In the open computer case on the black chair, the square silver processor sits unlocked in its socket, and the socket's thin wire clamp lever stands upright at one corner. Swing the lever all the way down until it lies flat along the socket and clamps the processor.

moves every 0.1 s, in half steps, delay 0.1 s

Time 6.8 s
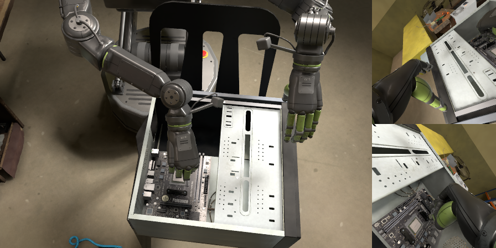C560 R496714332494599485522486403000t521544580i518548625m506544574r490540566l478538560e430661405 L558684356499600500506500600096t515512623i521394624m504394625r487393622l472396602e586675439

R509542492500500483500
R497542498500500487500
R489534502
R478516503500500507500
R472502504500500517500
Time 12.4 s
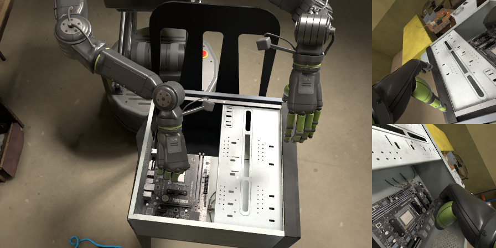C560 R487717331482597485524490404000t521544580i518548625m506544574r490540566l478538560e425662404 L558684356499600500506500600096t515512623i521394624m504394625r487393622l472396602e586675439

R491550498500500507500
R490540500500500507500
R492528501498500506500
R496514502499500504500
hold
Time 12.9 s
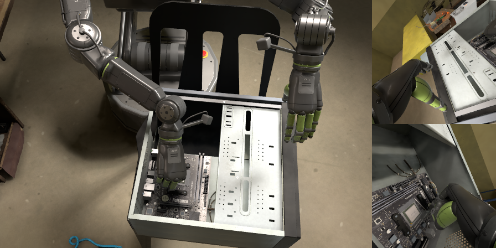C560 R484729331476596485525491404000t521544580i518548625m506544574r490540566l478538560e428668406 L558684356499600500506500600096t515512623i521394624m504394625r487393622l472396602e586675439

hold
hold
R496500502
R495504504499500502500
R494508505499500504500
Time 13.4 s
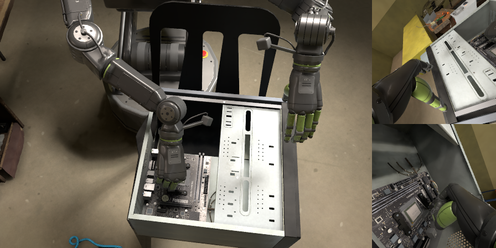C560 R483731331474595485525491404000t521544580i518548625m506544574r490540566l478538560e429669406 L558684356499600500506500600096t515512623i521394624m504394625r487393622l472396602e586675439

R493508502499500504500
R492510501499500504500
R492512501499500504500i499500500
R492512501
R493512502500500503500
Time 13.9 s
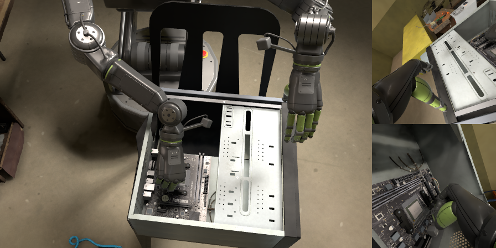C560 R482733331471594484525492404000t521544580i517548625m506544574r490540566l478538560e430670407 L558684356499600500506500600096t515512623i521394624m504394625r487393622l472396602e586675439

R492512501
R493510502
R496506502
R498508503
hold
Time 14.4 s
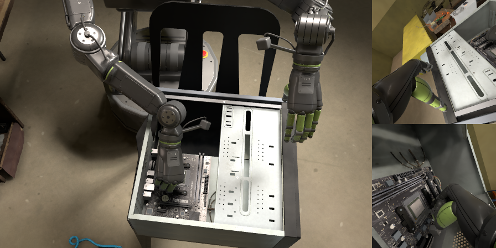C560 R481736331470594484526492404000t521545580i517548625m506544574r490540566l478538560e430671407 L558684356499600500506500600096t515512623i521394624m504394625r487393622l472396602e586675439

R496506502
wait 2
R497486500
R498462499
R507434500501500496500e486472492
R516414505500500490500e483464490
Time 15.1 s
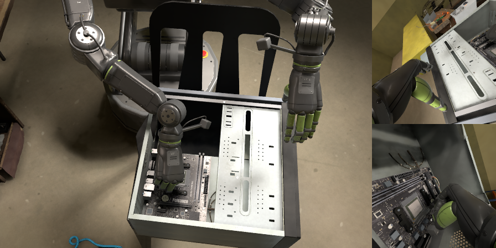C560 R481734331470594484526492404000t521545580i517548625m506544574r490540566l478538560e429669406 L558684356499600500506500600096t515512623i521394624m504394625r487393622l472396602e586675439

R520402507501500486500e484456488
R521396509500500483500e483454490
R520396507500500483500
R518398506500500483500
R512406507501500486500
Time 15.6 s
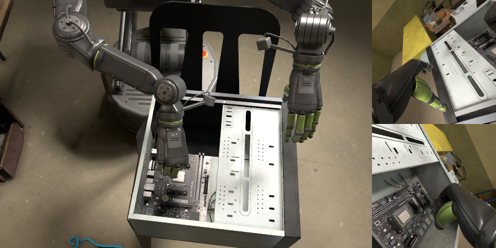C560 R487708333482597485524489404000t521545580i517548625m506544574r490540566l478538560e424658404 L558684356499600500506500600096t515512623i521394624m504394625r487393622l472396602e586675439

R508420506500500490500
R502440504500500493500
R500460503499500494500
R499480502
R499492502501500498500
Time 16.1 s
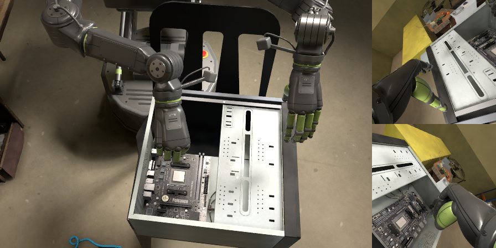C560 R490690334491598485523487404000t521545580i517548625m506544574r490540566l478538560e421649403 L558684356499600500506500600096t515512623i521394624m504394625r487393622l472396602e586675439

hold
hold
hold
hold
hold
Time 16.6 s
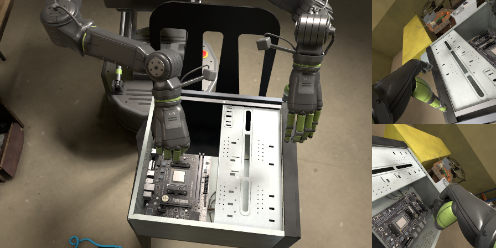C560 R490688334492599485523488403000t521545580i517548625m506544574r490540566l478538560e421649403 L558684356499600500506500600096t515512623i521394624m504394625r487393622l472396602e586675439

hold
hold
hold
hold
hold
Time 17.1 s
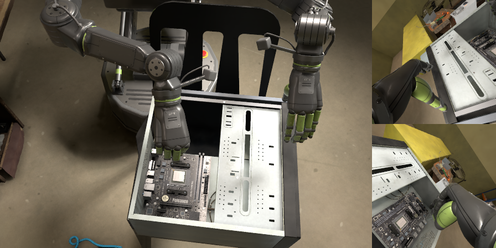C560 R490688334492599485523488404000t521545580i517548625m506544574r490540566l478538560e421649403 L558684356499600500506500600096t515512623i521394624m504394625r487393622l472396602e586675439

done
